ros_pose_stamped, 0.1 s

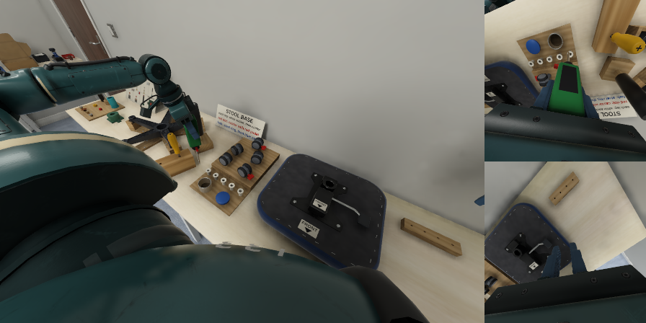R 504 -243 313, 10 -5 -99, -47 -88 -1, 20. L 366 463 260, 23 -13 -97, 47 88 0, 42. Base. Head 37 46. Camera 94 49 589, 56 42 -72, 60 -80 0
right_pose: {position: {x: 0.5036, y: -0.2434, z: 0.3125}, orientation: {x: 0.969, y: -0.242, z: 0.055, w: 0.011}}
right_gripper: {position: 0.0196}
left_pose: {position: {x: 0.3663, y: 0.4626, z: 0.2597}, orientation: {x: 0.243, y: 0.961, z: -0.034, w: 0.127}}
left_gripper: {position: 0.0418}
base: {forward: 0.0000, left: 0.0000, turn_left: 0.000}
head: {pan: 0.643, tilt: 0.798}

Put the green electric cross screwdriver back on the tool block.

right_pose: {position: {x: 0.5034, y: -0.2436, z: 0.3125}, orientation: {x: 0.969, y: -0.242, z: 0.055, w: 0.011}}
left_pose: {position: {x: 0.3432, y: 0.5116, z: 0.2586}, orientation: {x: 0.221, y: 0.966, z: -0.031, w: 0.128}}
left_gripper: {position: 0.0300}
base: {forward: 0.0002, left: 0.0002, turn_left: 0.000}
